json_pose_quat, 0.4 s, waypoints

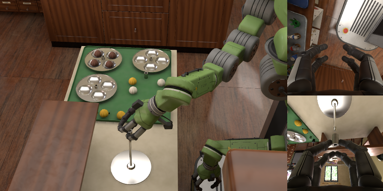R 533 307 1040, 61 -5 -79, 8 100 0, 13, tips 18 -13 146, 18 16 146, -18 5 146, -18 -6 146. L 213 188 560, 0 0 -100, -94 -34 0, 39, tips 18 27 147, 18 -27 147, -18 -27 147, -18 27 147. Base. Camera 397 997 1889, 8 -70 -71, -99 -12 1
{"right": {"position": [0.533, 0.307, 1.040], "rotation": [0.326, 0.036, 0.945, -0.014], "gripper": 0.013, "thumb": [0.018, -0.013, 0.146], "index": [0.018, 0.016, 0.146], "middle": [-0.018, 0.005, 0.146], "ring": [-0.018, -0.006, 0.146]}, "left": {"position": [0.213, 0.188, 0.560], "rotation": [0.001, 0.818, -0.575, 0.000], "gripper": 0.039, "thumb": [0.018, 0.027, 0.147], "index": [0.018, -0.027, 0.147], "middle": [-0.018, -0.027, 0.147], "ring": [-0.018, 0.027, 0.147]}, "base": [0.000, 0.000, 0.000]}

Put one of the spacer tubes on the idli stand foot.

{"right": {"position": [0.533, 0.306, 1.025], "gripper": 0.000, "thumb": [0.018, -0.007, 0.144], "index": [0.018, 0.006, 0.143], "middle": [-0.018, -0.003, 0.142], "ring": [-0.018, 0.002, 0.142]}, "left": {"thumb": [0.018, 0.028, 0.147], "index": [0.018, -0.028, 0.147], "middle": [-0.018, -0.028, 0.147], "ring": [-0.018, 0.028, 0.147]}}
